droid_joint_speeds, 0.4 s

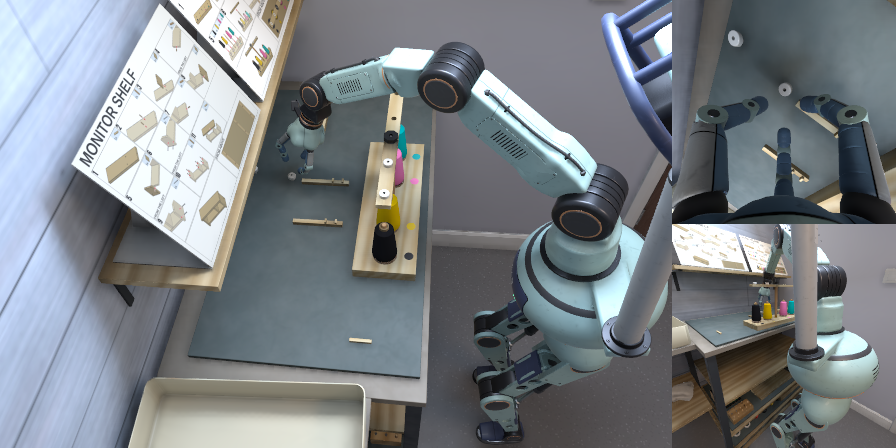R joints 27 43 72 17 41 145, 621 -287 956, 34 -2 -94, -94 5 -34, 43, tips 0 -29 146, 25 15 146, -26 15 146. Torso joints 284. Base. Camera 366 767 2053, 10 -61 -79, -100 -7 -8

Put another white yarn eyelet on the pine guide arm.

[-0.02, 0.17, -0.16, 0.00, -0.04, 0.06, 0.70, 0.000, 0.000, 0.000, 0.000, 0.000, 0.000, 0.000, 0.000, 0.000, 0.000, 0.000, 0.000, 0.000]
